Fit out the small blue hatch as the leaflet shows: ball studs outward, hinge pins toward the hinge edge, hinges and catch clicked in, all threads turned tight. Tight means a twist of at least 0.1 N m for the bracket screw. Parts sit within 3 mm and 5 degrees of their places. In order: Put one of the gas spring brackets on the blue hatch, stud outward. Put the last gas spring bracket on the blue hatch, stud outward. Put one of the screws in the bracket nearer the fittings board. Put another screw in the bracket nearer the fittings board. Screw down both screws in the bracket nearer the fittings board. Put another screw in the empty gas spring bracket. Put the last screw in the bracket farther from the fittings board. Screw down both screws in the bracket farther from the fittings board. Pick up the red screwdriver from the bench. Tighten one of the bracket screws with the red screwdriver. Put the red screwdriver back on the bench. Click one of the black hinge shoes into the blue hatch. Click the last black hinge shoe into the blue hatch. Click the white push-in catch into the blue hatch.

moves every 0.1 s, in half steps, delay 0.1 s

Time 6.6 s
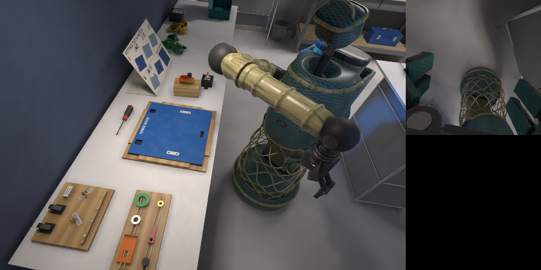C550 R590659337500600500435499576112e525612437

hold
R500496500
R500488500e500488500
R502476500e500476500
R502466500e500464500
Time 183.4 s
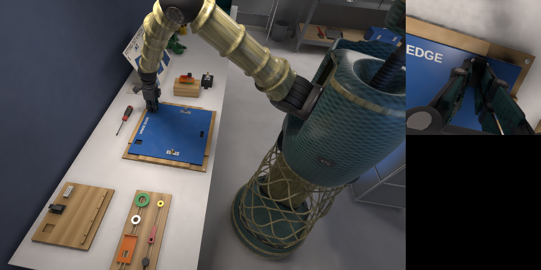C550 R444707466499600500517500599015e488554408

R498534500
R498526500
R498514500
R498504500
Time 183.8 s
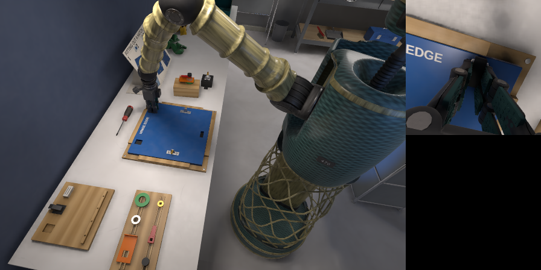C550 R444707466499600500517500599015e488554407

R498496500
R498494500
hold
hold
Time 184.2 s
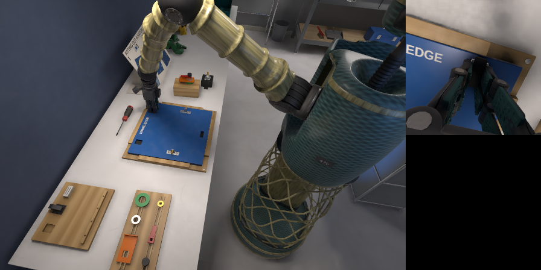C550 R444707466500600500517500599015e488554407

R498498500500500498517
R498500500
hold
R500502500498500500500
hold
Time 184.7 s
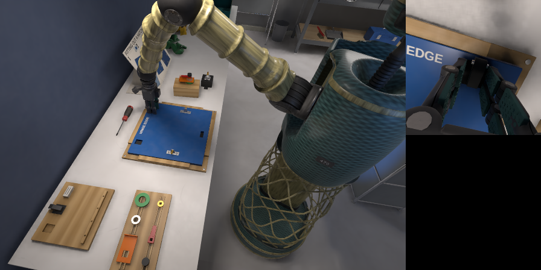C550 R444707466500600500517500599032e488554406

hold
hold
hold
R500484500
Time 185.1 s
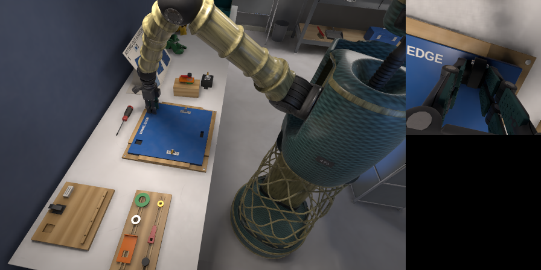C550 R444707466500600499516501599033e488554407

R498464498
R492446481
R484440458500500500523e522482438
R471458429
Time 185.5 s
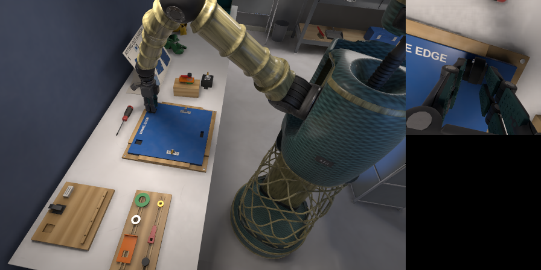C550 R442699464500600499517501599033e493549399

R457482405
R448496394
R444502392500498500500e500528422
R440506390e502532420
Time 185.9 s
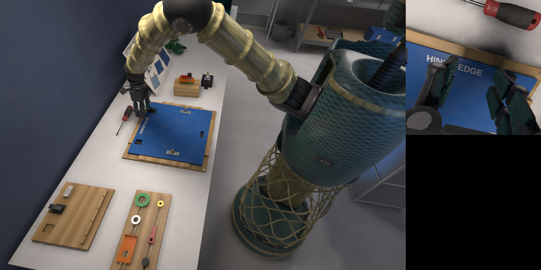C550 R434694446500600500517500599056e494551387

R443506388e505530426
R447500388e507530432
R446498390e506530436
R444500390e506534440
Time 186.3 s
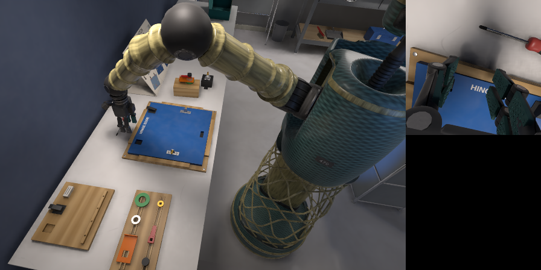C550 R419695419500600500516500599056e495560366

R444502390e503536444
R445502388e503538448
R444500390e503540452
R446500390e500544456
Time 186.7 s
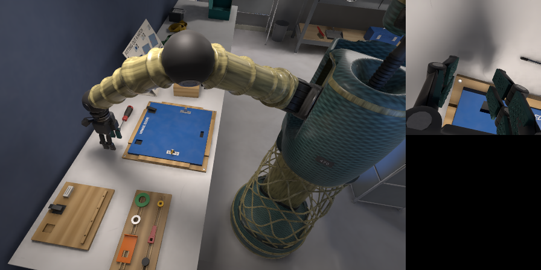C550 R408696398500600500516500599056e496567356

R444500390500498500500e498544460
R444500390e496548463
R444500392e493552467
R444502392498500502500e491554473
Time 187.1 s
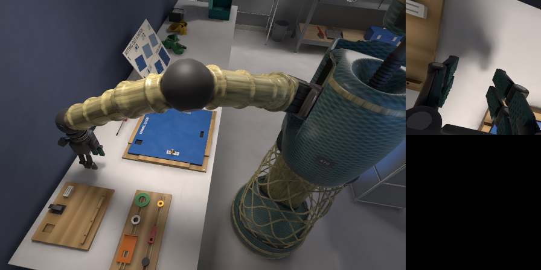C550 R396696373501600501515499599056e496577346

R444500390e486556479
R444500390e483560484
R444500392e481564490
R449500403e478562498
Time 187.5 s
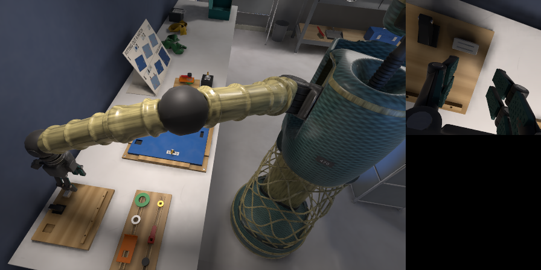C550 R383697349501600500515500599056e493590341

R458502420e478556504
R473508449e481542506
R484514474e487530505
R493510491
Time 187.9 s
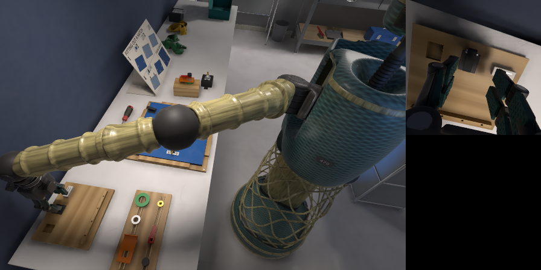C550 R374699331501600500515500599056e488605341

R498502498
hold
hold
hold
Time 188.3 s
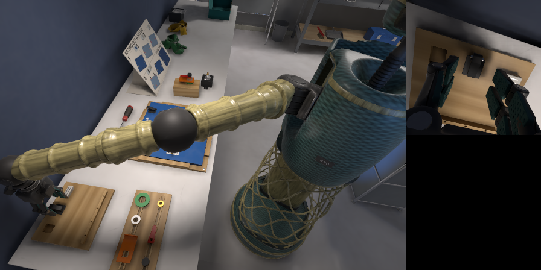C550 R373700330500600500515500599056e488605341

hold
R500498504
hold
R500498502
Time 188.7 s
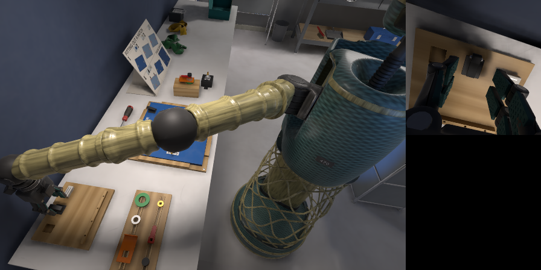C550 R373700331500600500515500599056e488605341

hold
hold
R506524497500500500475
R511548493
R509548495
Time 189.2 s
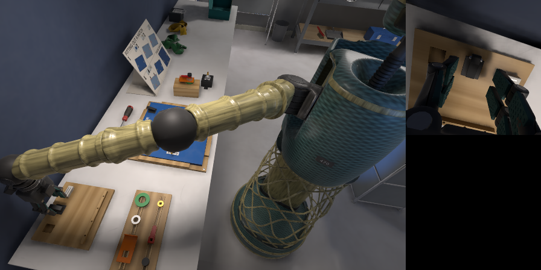C550 R373701330500600499515500599055e487606341

R504530498
R502512500
R502500500
hold
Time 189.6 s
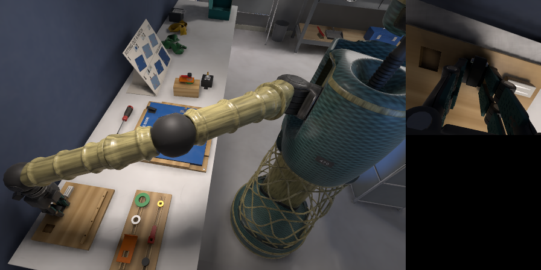C550 R374709330500600500515500599031e487610340

R502498500500500500470
hold
hold
hold
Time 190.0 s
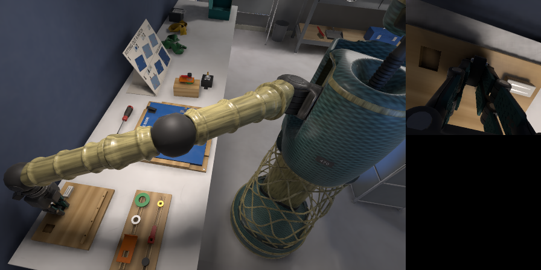C550 R374709330500600500515500599016e487610340

hold
hold
R500486498
R500470500
R504446502e510470497
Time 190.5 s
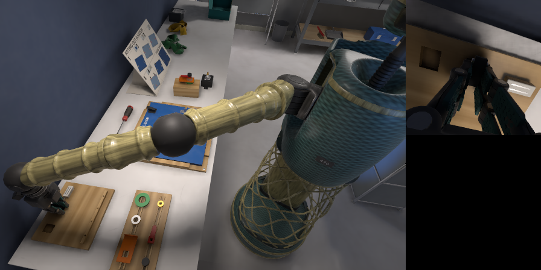C550 R374708330500600500515500599015e487609340

R507430509e515458495
R518436522
R530454543
R546478569
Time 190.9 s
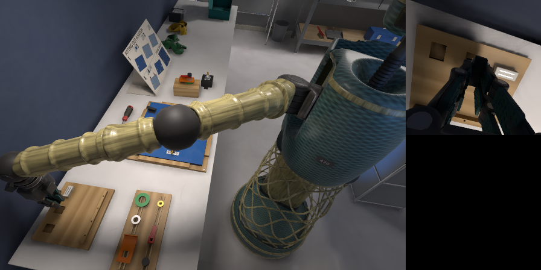C550 R376696332500600499515501599015e490600340

R556494588e528438497
R563500597e528440501
R565500599e523440508
R565502601e519442516
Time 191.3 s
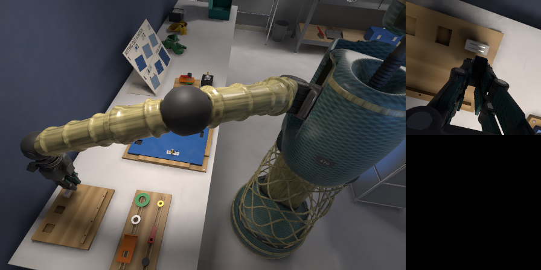C550 R387694350500600499515501599015e496585340

R565502601e514448521
R565502601e512452525
R565502601502502498500e509454529
R565502601e505456535
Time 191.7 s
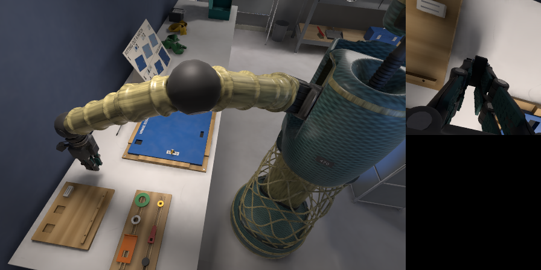C550 R403695375500600499515501599015e500570346

R564502603e502458538
R564502603500500500500e500458544
R563502599e498462546
R556502588
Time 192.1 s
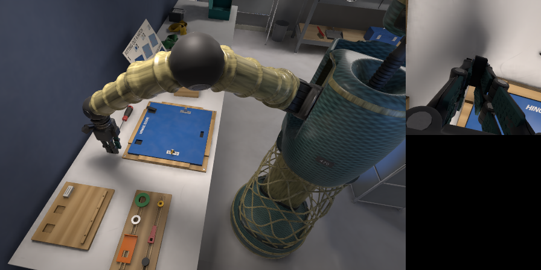C550 R415695394500600499516501599015e500563354

R545504573
R528510547
R516516526
R505512509
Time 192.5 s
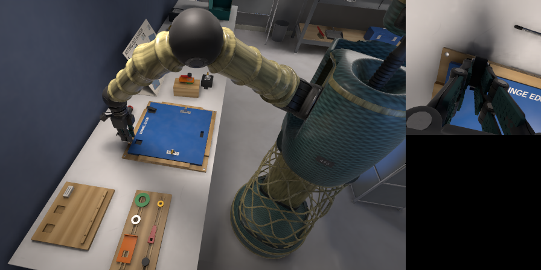C550 R425697410500600499516501599015e499557363

hold
hold
hold
R510500501502500498500
